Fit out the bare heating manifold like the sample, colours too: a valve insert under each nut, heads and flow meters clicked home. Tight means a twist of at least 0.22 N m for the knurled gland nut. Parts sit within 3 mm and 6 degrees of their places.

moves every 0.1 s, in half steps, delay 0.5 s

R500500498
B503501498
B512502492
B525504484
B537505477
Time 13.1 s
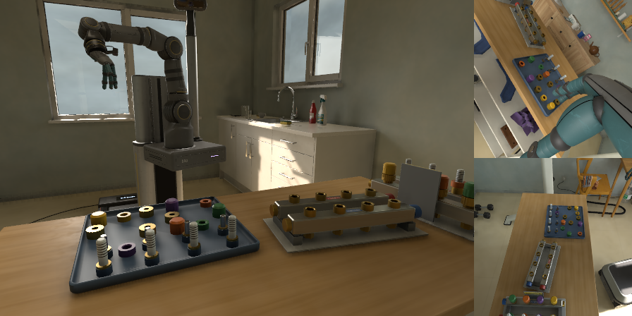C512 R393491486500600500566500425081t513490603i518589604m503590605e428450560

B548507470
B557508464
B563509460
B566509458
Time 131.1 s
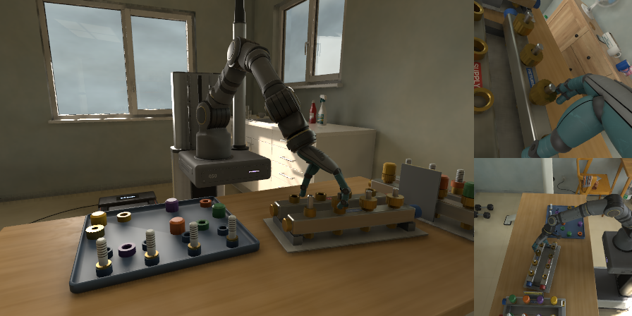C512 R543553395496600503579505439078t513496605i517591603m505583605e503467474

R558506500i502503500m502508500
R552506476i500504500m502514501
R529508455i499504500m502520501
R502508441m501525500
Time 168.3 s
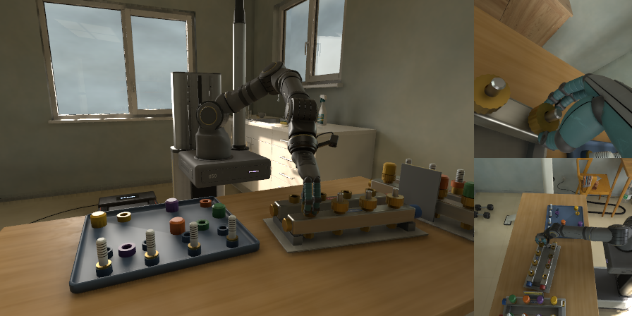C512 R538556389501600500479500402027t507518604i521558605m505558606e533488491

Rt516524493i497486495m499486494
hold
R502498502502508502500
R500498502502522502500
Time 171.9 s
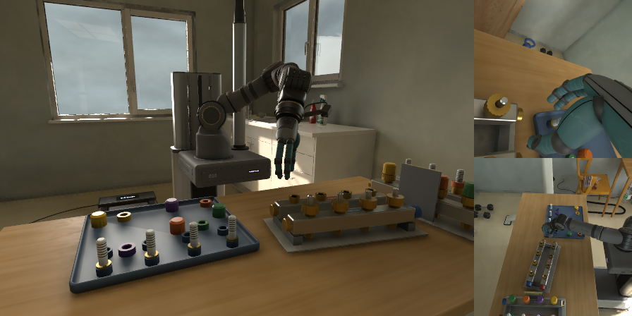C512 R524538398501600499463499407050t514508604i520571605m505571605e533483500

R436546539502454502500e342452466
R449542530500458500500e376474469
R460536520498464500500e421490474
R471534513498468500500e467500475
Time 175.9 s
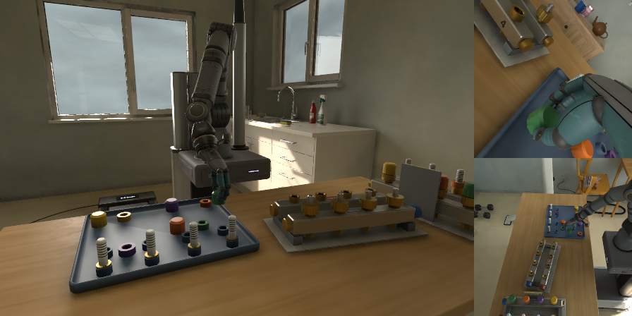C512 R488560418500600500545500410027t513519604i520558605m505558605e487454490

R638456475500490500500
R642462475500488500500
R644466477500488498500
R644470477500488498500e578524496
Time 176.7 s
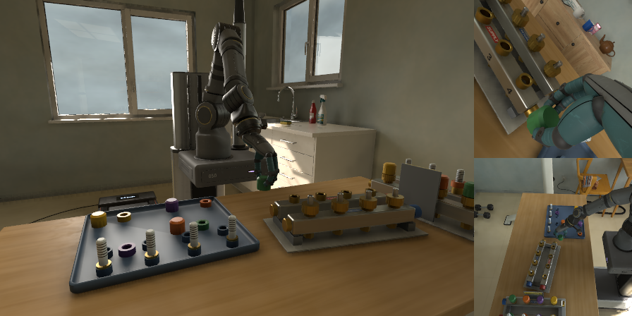C512 R519548413499600500552500415027t513519604i520558605m505558605e490453495

R644484477500488498500
R644486475500488498500
R644490475500490498500
R640494477500490498500e569582471
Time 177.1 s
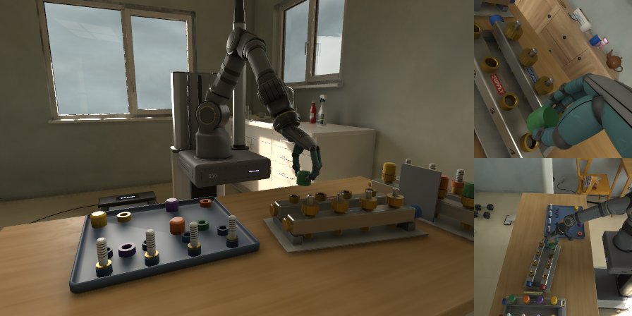C512 R545543409499600500559501419027t513519604i520558605m505558605e507459494

R628500478500490498500
R605508483
R575514488
R541512492
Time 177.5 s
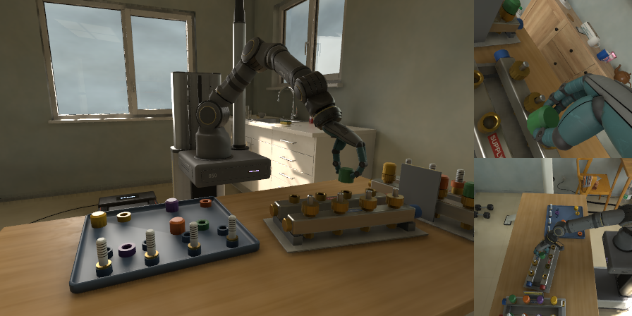C512 R566541406500600500564501423027t513519604i520558605m505558605e516466492

R520506496498498498500
hold
hold
hold
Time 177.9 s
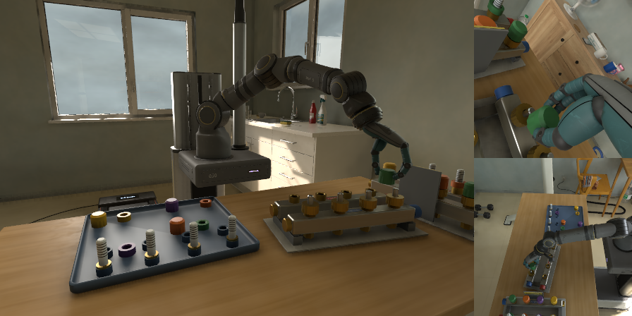C512 R588542402500600501567501426027t513519604i520558605m505558605e527482485

hold
hold
R498498498
R498496496
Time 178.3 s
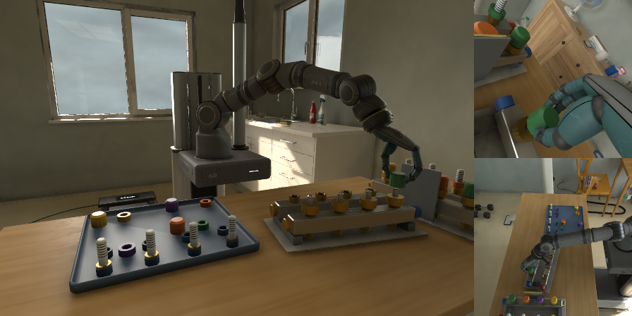C512 R590543402500600500568500427027t513519604i520558605m505558605e528484484

hold
hold
hold
R496504500
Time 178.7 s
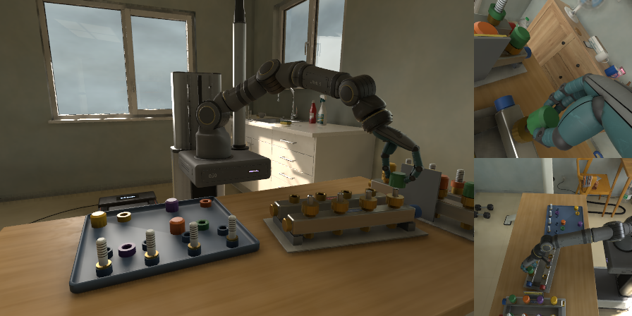C512 R590543402500600500568500427027t513519604i520558605m505558605e528484484

R494510501
R496516500
R496520500
R498520500
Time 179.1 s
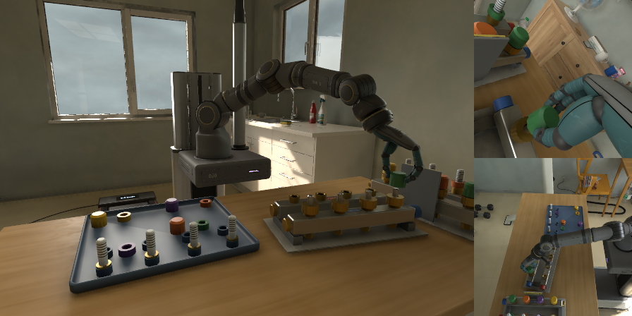C512 R590542401500600500568500427027t513519604i520558605m505558605e528484484

R498518500
R498516498
R498514498
R498510498
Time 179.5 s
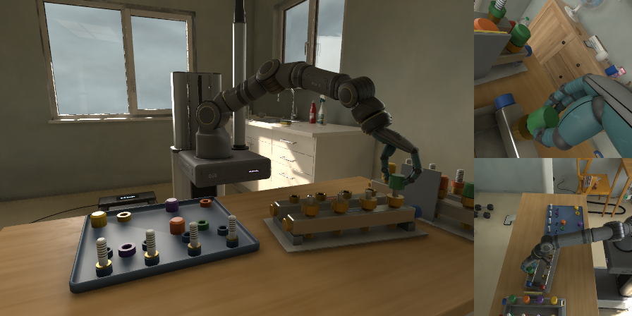C512 R590544402500600500568500427027t513519604i520558605m505558605e528484484

hold
hold
R498510498t501522494i499489497m500490497
R498520498t503534486i498483494m500483493
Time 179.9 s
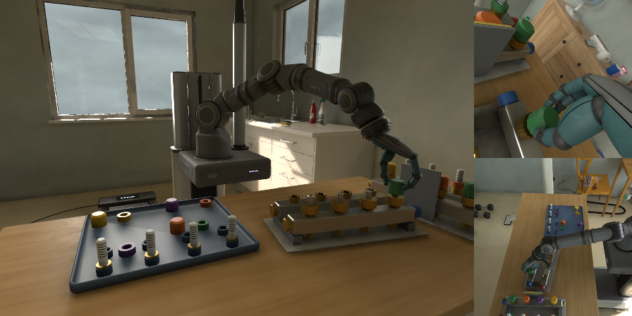C512 R590547402500600500568500427027t513519604i520558605m505558605e528485484

R498530500t504540480i497479492m500480491
R498538500502500502500t504541480m500480491
R498540500t505541480m499479491
hold
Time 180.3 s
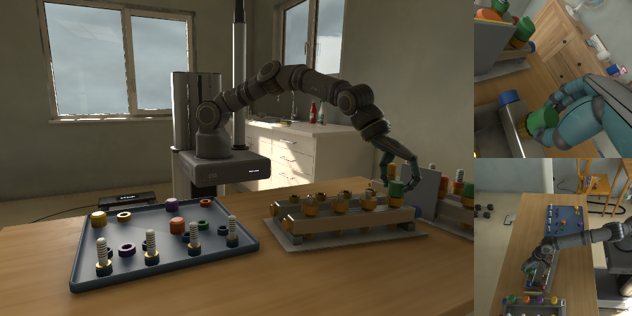C512 R590548402500600500568499427027t513519604i520558605m505558605e528485484

R498536498
hold
hold
R496518498
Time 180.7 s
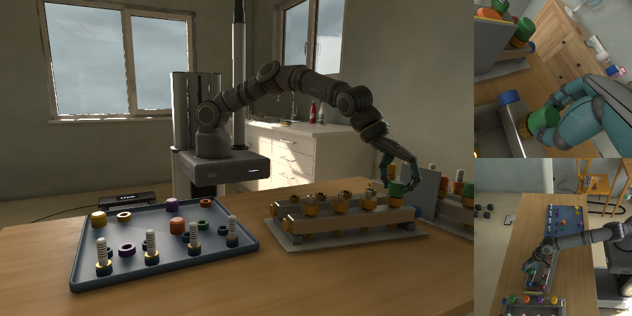C512 R590549402501600499568498427025t513520604i519557605m506558605e528485483

R496506498
R496498498
R496494498
hold
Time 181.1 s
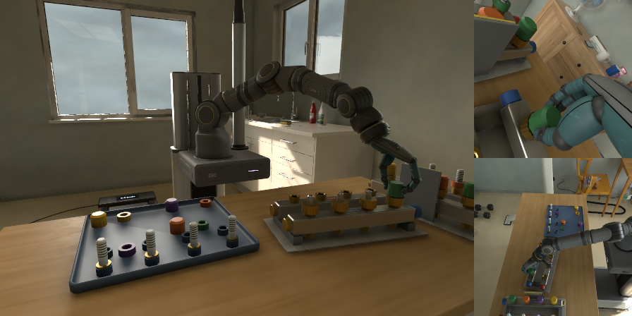C512 R590549402501600499568498427025t513519604i518557604m504557604e529486483

hold
hold
R496496498t504533487i499484496m500485494
R496490498t501512497i500495499m500495498
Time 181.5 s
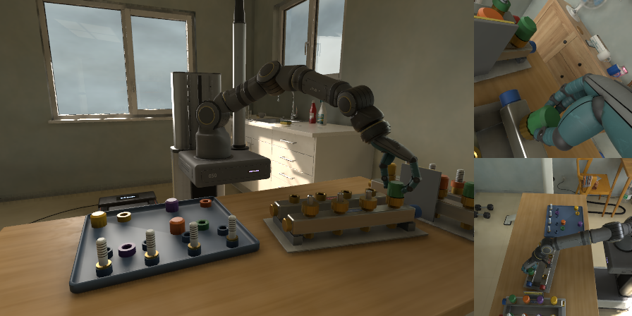C512 R590549402500600500568499427025t512519604i518557604m504557604e528485483

R492466499t500499500i500501500m500501500
R482440498500498500500t500499500
R445426496500494500500t499498500i499501500m500501500e473450513
R407434498500490500500t500497500i499502500m500502500
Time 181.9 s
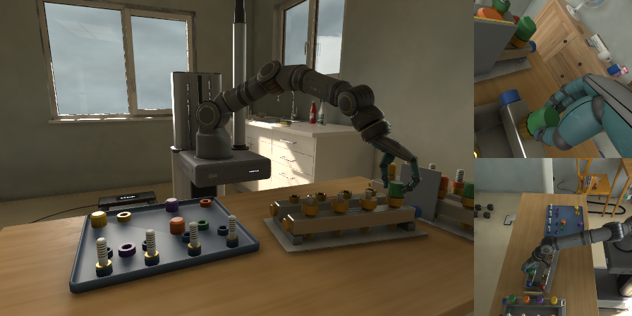C512 R590549402500600500568500427025t512519604i518557604m504557605e528485483

R377454495500488500500t500492500i500509500m501509500
R361468495500486500500t500490500i501513500m501512500
R352480493502484500500t500492500i502510500
R351488496502482500500t500496500i501504500
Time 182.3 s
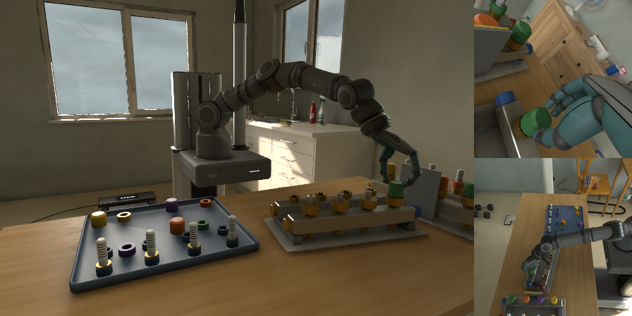C512 R589543401500600500568500427028t513518604i519559605m504558605e527483484

R351492494502482500500i501500500e427454496
R352496493500482502500
R352502493500480502500
R352504493500480502500
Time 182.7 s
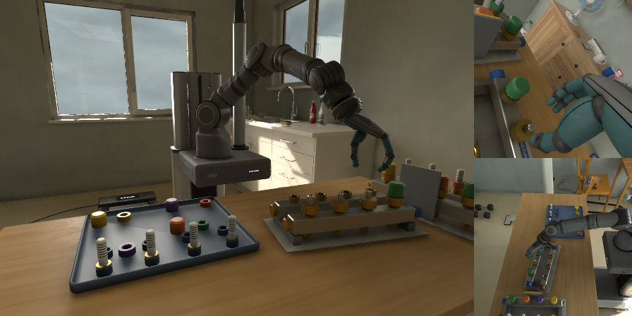C512 R567535401500600500574499433048t512509605i519570605m505569605e515468486

R352508493500480500500
R352512493500480500500
R352516493500480500500
R352520493500480502500
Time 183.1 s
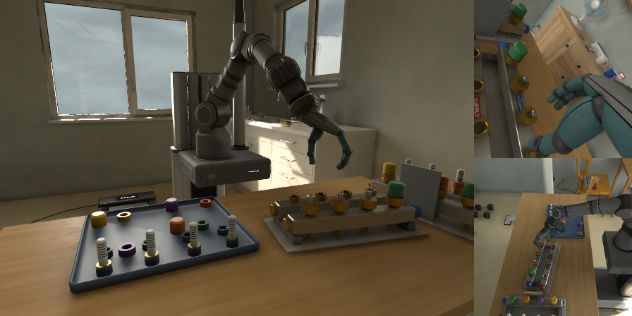C512 R546534400500600500580500439050t512508604i520571605m505571605e506462485

R354524493502480502500e471514457
R356530493502480502500e473522451
R358536493502480500500e472530443
R358542493500482500500e465536439
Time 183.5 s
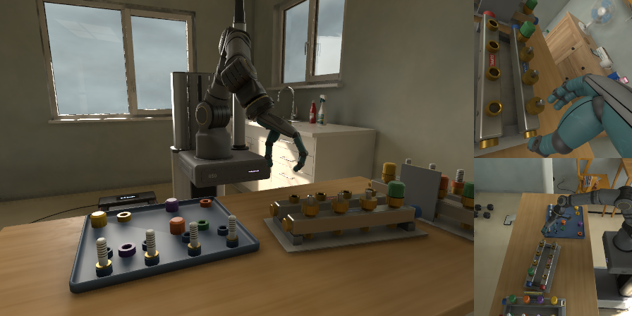C512 R522536399500600500586499449050t512508604i520571605m505571605e497459482

R363552494500482500500
R371564493500484500500
R387578496500486500500
R405588496500488500500
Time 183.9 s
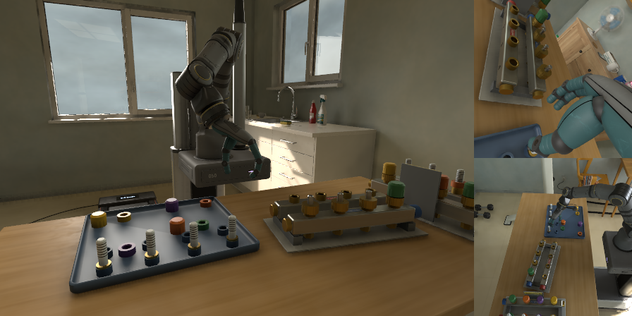C512 R499540398500600500591500459050t512508604i520571605m505571605e491461476

R436584499500490500500
R462572498
R484546500500496500500
hold
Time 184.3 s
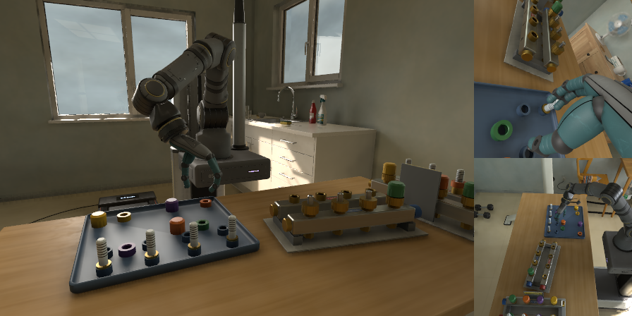C512 R475550397500600500595500469050t512508604i520571605m505571605e483470463

hold
hold
hold
hold
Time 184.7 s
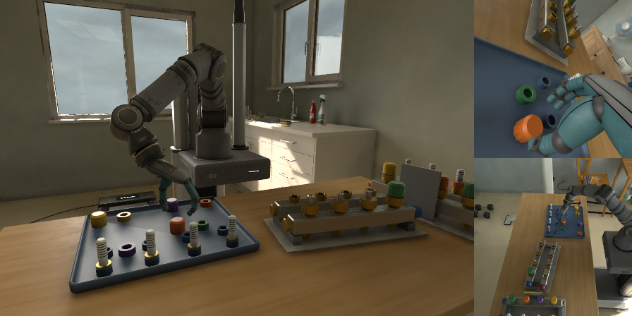C512 R467561396501600500596499473050t512508604i520571605m505571605e479476457

hold
R502500500
hold
hold
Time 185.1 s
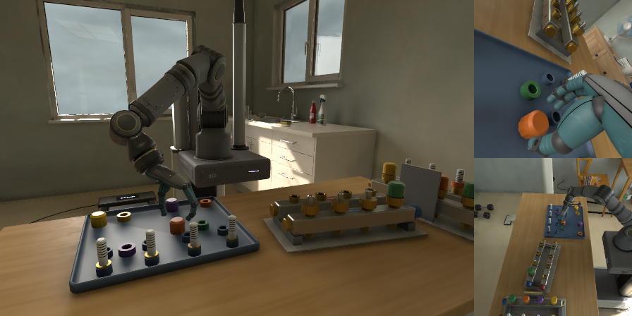C512 R466563396500600500596500474050t512508604i520571605m505571605e478478456

R500520502t500505500i500494500m500495500
R500538502
R500540502t500505500
Rt500504500i500495500m501495500
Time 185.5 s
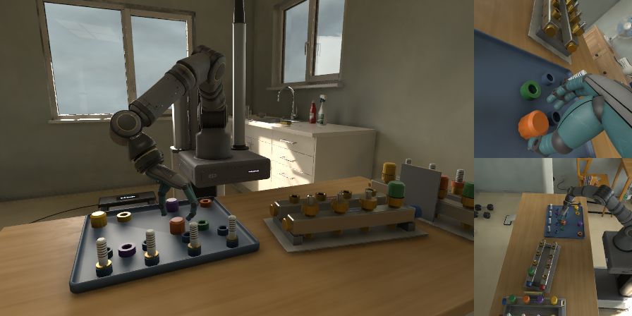C512 R466563396500600500596500474050t512508604i520571605m505571605e478478456

Rt500504500i500495500
Rt500504500m500496500
Rt500504500i500496500m500496500
Rt500504500i500496500m500496500
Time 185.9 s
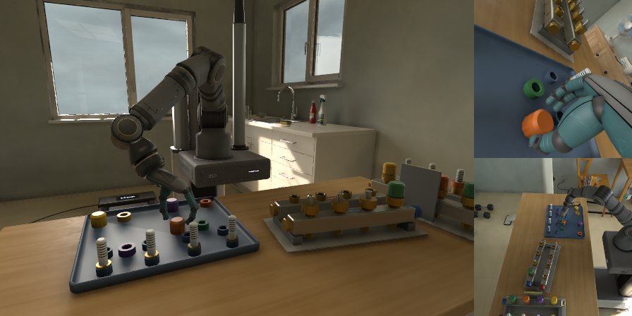C512 R466567397500600500596500474042t512511605i520566605m505567605e478479456

Rt500504500i500496500m500496500
R500494500t500499500i500501500m500498500
R500466498t501507499i500498500e509486509
R500436498t501514497i499495499m500495498e512474519
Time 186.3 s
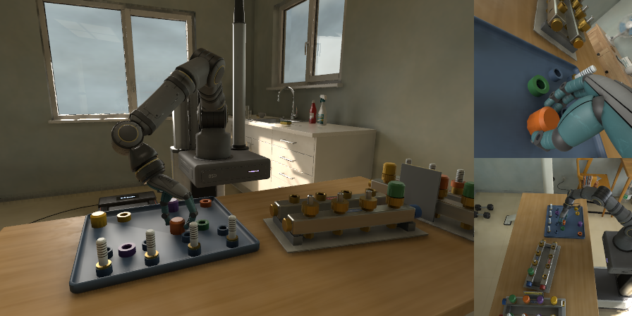C512 R467569397500600500596500474033t513516605i520560605m505562605e478480455

R500438500t502519495i499492498m499493497
R500460500t501517496i499492498m499492497
Rt501517495i499490497m500490497
Rt501517496i499490498
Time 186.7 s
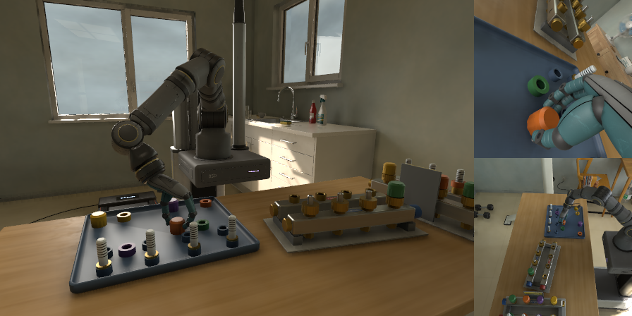C512 R466568397500600500596500474031t513516605i520559605m506560605e478479455

hold
hold
R528482501
R558464500
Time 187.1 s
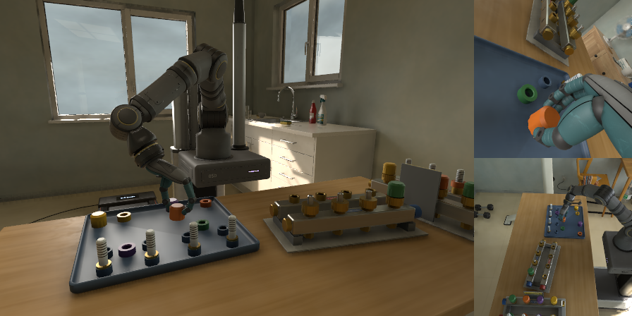C512 R467560397500600500596500473027t513519604i520558605m505560605e479476457

R597450500
R621448501
R637452502500502500500
R645458503
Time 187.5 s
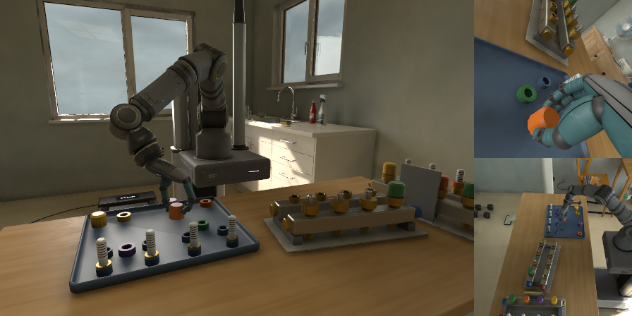C512 R467560397500600500596500473027t513519604i521557605m506559605e479476457

R649464502e553474543
R649468502e550482539
R649470502e550490533
R649472502500502500500
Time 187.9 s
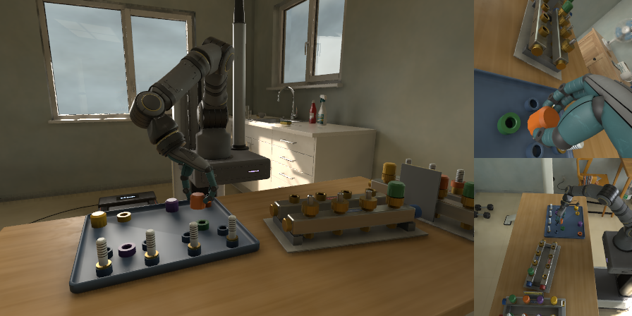C512 R481553397500600500596500473027t513519604i521557605m506559605e484471462

R651476502
R651478502
R651480502500502498500
R651484502
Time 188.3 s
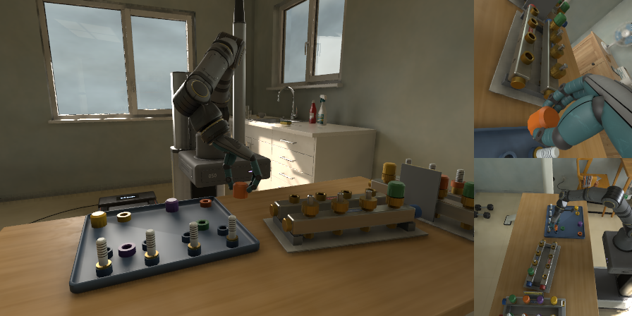C512 R505547397500600500596500473027t513519604i521557605m506559605e492466469

R651486500
R649490500e557536502
R645494501
R635498502
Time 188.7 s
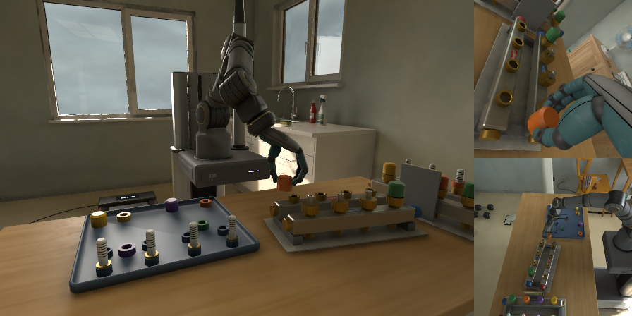C512 R529543397499600500596501472027t513519604i521557605m506559605e500466473

R611506502500502498500
R581512502
R546512501
R522506500
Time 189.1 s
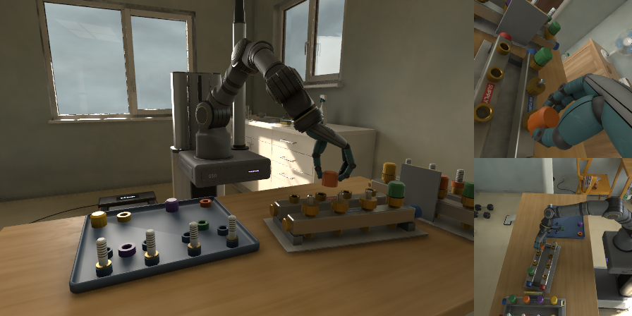C512 R554541397500600501596500471027t513519604i521557605m506559605e507470474

hold
hold
hold
hold
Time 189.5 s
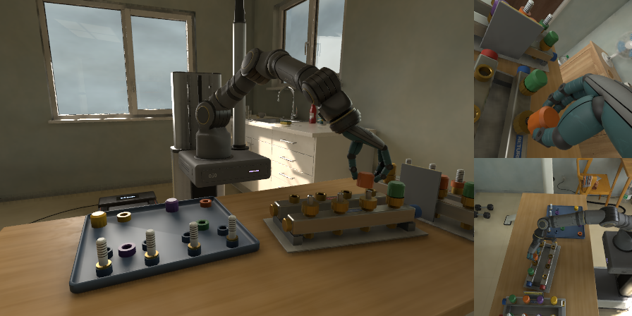C512 R572542398500600501596500470027t513519604i521557605m506559605e516478472

hold
hold
R496498498
R494498499
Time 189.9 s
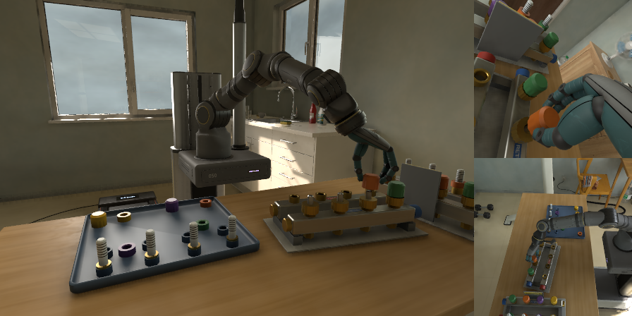C512 R573543398500600501596500470027t513519604i521557605m506559605e516479472

hold
hold
hold
hold
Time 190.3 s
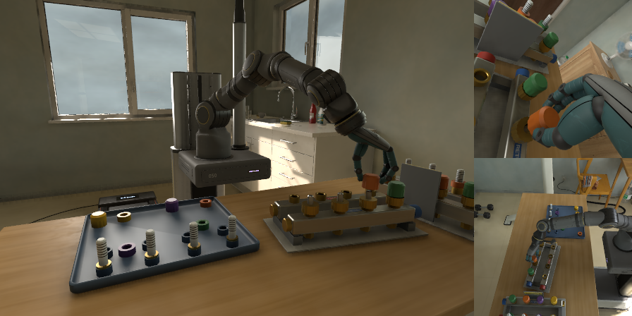C512 R573543398500600500596500470027t513519604i521557605m506559605e516479472

R500506500
R500512502
R500518502
R500520502
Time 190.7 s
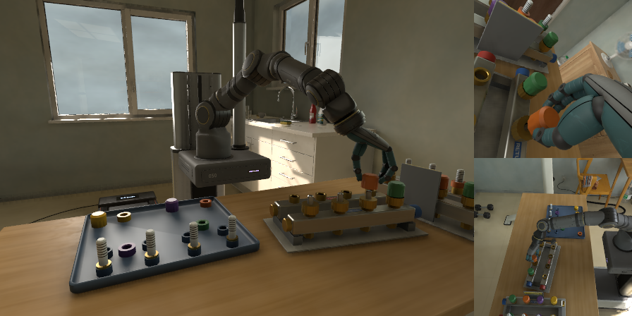C512 R573542398500600500596500470027t513519604i521557605m506559605e516479472

R500518502
R498518500
R498516500
R498514498
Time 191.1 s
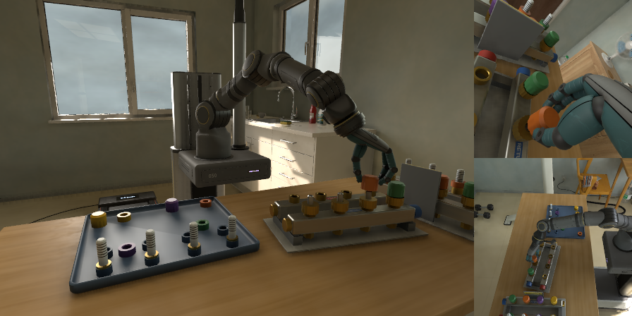C512 R573544398500600500596500470027t513519604i521557605m506559605e516479472

hold
hold
R498504500
R498504500500500502500
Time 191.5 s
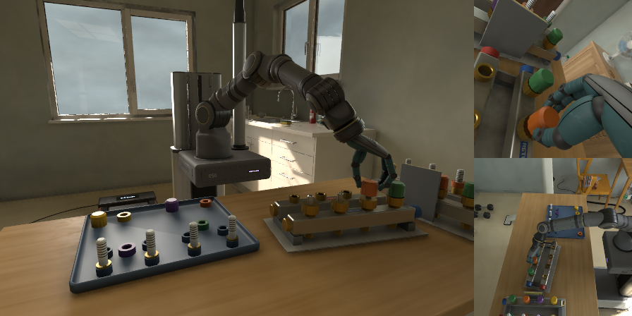C512 R573547398500600501596500470027t513519604i521557605m506559605e516480472

hold
hold
hold
R498512500t502528490i498486495m499486495
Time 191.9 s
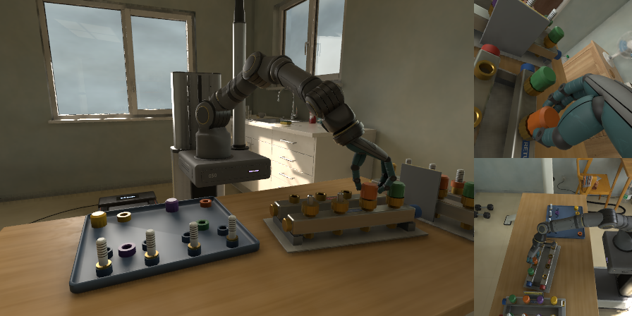C512 R573548398501600500596499470027t513519604i521557605m506559605e516480472

R498522500t504540481i497480492m499480491
R498532500t504541480i497480492
R498540500t505542479i496480492m499480491
R498540500
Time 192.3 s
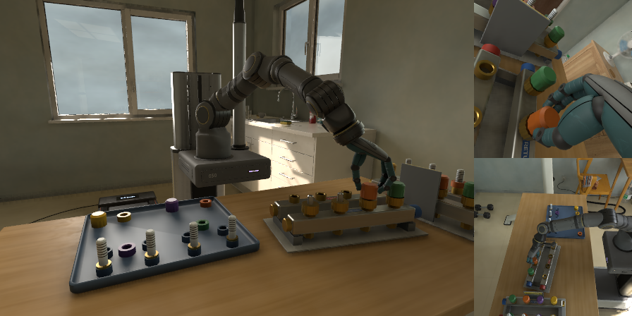C512 R573548398500600500595500470027t513519604i521557605m506559605e517480472

hold
R498538498
hold
hold
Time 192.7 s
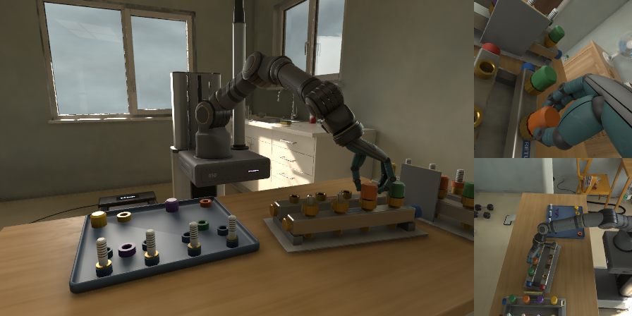C512 R573549398501600500595499470025t513520604i521556605m507558604e517480472

hold
R498520498
R498506498
R498500498
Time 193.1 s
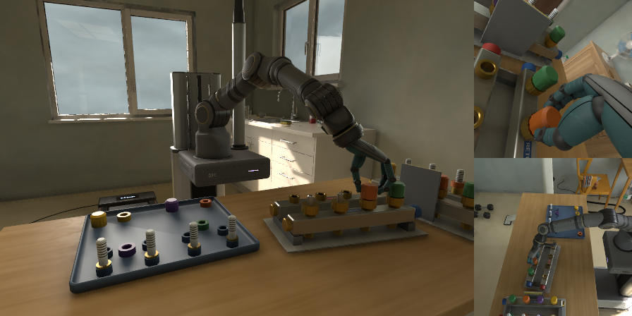C512 R573549398501600499595499470025t512519604i520556604m507558604e517480471

R498498498
R498498498
hold
hold
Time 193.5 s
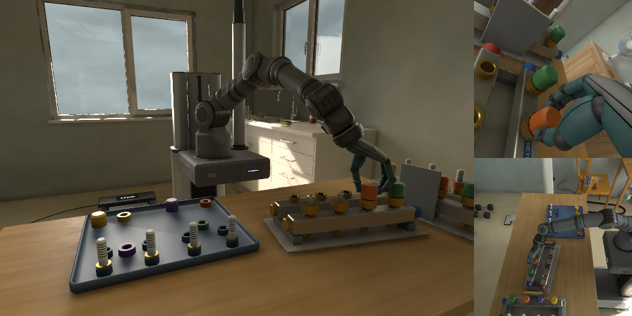C512 R573549398501600500596499470025t512519604i519556604m507558604e517480471

R498498498
R498496498
hold
hold
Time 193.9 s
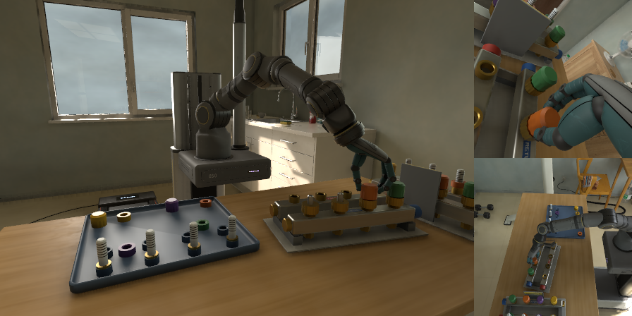C512 R573548398500600500595500470025t512519604i519556604m507558604e516480472

Rt502523493i499489497m498489497
R498490498t499500500i500499500m500499500
R498464498t500499500i500501500m500501500e501494510
R492436501t500499500i499502500m501501500
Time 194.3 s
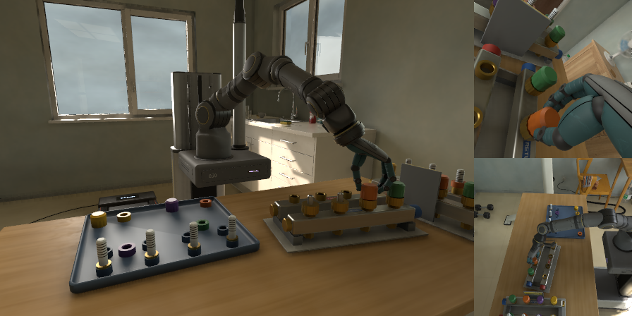C512 R573548398500600501595500470025t512519604i519556605m508558604e516480472

R463424508498498500500t500499499m501502499
R426432520500496500500t500496500i500505500m500504500
R392456527500494500500t500491500i500511500m499510500
R371474532500492500500t500491500i501512500m498511500
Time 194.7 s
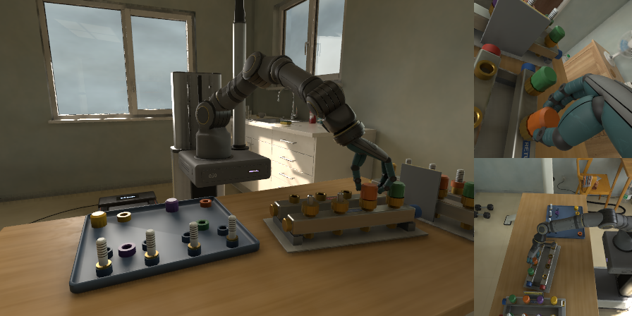C512 R573548398500600501595500470028t512517605i520557605m507559605e516480472

R361488535500490500500i500508500m498507500
R357496535502490500500t500497500
R357500535502490500500i500501500e442456526
R355504535502490502500
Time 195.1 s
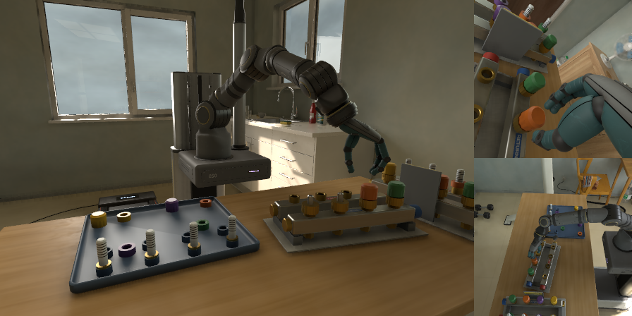C512 R564536400500600500596500472037t512514604i519562605m507563605e512471476

R355508535500488502500
R355510535502488502500
R357512535502488500500
R357514535502488500500
